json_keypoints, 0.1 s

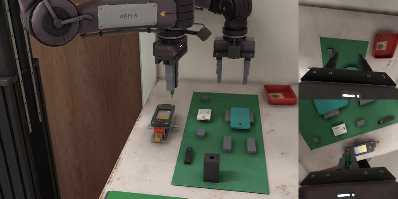R 316 74 101, 0 0 -100, -21 -98 0, 13. L 470 216 66, 0 0 -100, 100 1 0, 62. Base. Camera 465 -847 496, -20 88 -42, 98 21 -4
{"right": {"points": [316.8, 73.6, 221.1, 319.7, 89.7, 101.1, 312.9, 57.4, 101.1]}, "left": {"points": [469.7, 216.2, 185.6, 510.6, 216.0, 65.7, 428.8, 215.3, 65.6]}, "base": [0.0, 0.0, 0.000]}

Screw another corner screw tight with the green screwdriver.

{"right": {"points": [316.7, 73.4, 221.1, 313.5, 82.8, 101.1, 319.7, 63.4, 101.1]}, "left": {"points": [469.9, 216.2, 185.3, 510.9, 216.1, 65.4, 429.1, 215.4, 65.3]}}
